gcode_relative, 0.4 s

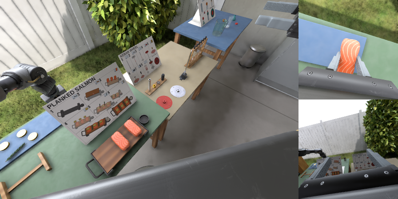R 449 -442 583, 76 64 -7, 64 -76 3, 110. L 667 429 93, 22 19 -96, 63 -77 0, 44. Base. Camera 122 -17 726, 56 -13 -82, -22 -98 0

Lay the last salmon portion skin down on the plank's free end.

T2 G91 G1 X-58.4 Y33.1 Z60.0 A0.0 B0.0 C0.0 S42.1
